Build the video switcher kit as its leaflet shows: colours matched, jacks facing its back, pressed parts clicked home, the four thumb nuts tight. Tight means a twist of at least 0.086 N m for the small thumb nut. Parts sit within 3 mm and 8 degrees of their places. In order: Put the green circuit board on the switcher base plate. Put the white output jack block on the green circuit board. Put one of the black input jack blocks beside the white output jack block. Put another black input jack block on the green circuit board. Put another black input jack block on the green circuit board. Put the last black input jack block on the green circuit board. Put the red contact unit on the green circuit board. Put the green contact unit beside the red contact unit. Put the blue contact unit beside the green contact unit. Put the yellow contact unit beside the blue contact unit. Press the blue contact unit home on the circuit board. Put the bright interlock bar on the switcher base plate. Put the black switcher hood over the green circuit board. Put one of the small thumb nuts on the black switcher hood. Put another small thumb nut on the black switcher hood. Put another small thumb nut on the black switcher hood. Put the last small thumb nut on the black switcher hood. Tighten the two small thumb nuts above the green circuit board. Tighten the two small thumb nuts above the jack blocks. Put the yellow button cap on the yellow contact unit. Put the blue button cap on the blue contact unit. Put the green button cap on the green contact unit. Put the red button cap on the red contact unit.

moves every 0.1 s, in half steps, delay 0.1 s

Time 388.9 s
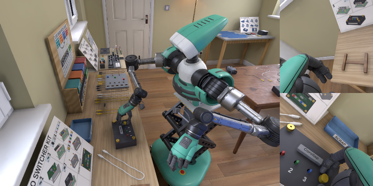C532 R476685456500600500403500477021t515528624i524564625m507564625r490542557l478541552e486622545 L534651358500600500572500569025t515473625i524433626m506433626r490459566l479461560e634626376

Rl500500504
R499486503l500499503
R497460507r500500502l500500502
R486452529500504500500r500500502
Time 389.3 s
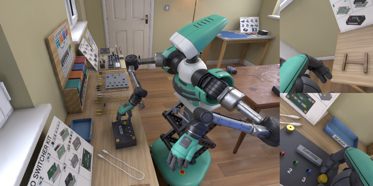C532 R475681456500600500403500477021t515528625i523565625m507565625r490540563l478539557e486620546 L534651358500600500572500569025t515473625i524433626m506433626r490459566l479461560e634626376

R471468567500508500500r500500502l500500502
R458486594500512500500r500500502e514486587
R454496605500514500500e522486595
R454498605500514500500r500500501l501500501e529490594
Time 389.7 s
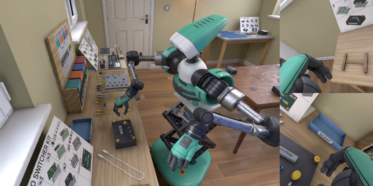C532 R468677473500600500401500485021t515528625i523565625m507565625r490540565l478539559e488617563 L534651358500600500572500569025t515473625i524433626m506433626r490459566l479461560e634626376

R454500605500514500500e535496590
R454500605500514500500e541496584
R452500606502514499500e545496579
R452500606502514499500e547494572
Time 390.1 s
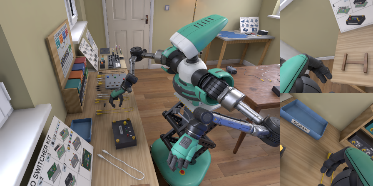C532 R458677496500600500400500495021t515528625i523565625m507565625r490540566l479539560e497616581 L534651358500600500572500569025t515473625i524433626m506433626r490459566l479461560e634626376

R454500605500514500500
R456500606501514502500
R459500609501514502500
R460500608500514500500
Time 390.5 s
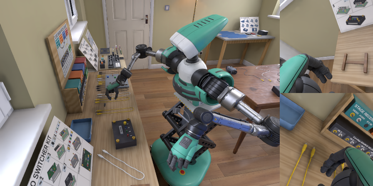C532 R448677518500600500400500505021t515528625i523565625m507565625r490540566l479539560e508616595 L534651358500600500572500569025t515473625i524433626m506433626r490459566l479461560e634626376

R463500608500514500500
R463500608500514500500
R464498610500514500500
R467498610501514502500
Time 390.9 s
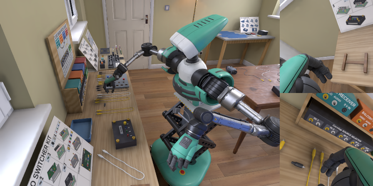C532 R440677541500600500401501515021t515528625i523565625m507565625r490540566l479539560e519615604 L534651358500600500572500569025t515473625i524433626m506433626r490459566l479461560e634626376

R470500611501512502500
R472500611500512500500
R474500613500514500500
R474498613500514500500
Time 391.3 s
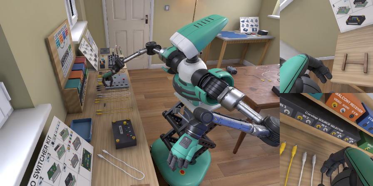C532 R434677565500600500403500524021t515528625i523565625m507565625r490540566l479539560e528614608 L534651358500600500572500569025t515473625i524433626m506433626r490459566l479461560e634626376

R476500614501514502500
R479500614501514502500
R481500613500514500500e517502507
R482498615500514500500e511504505
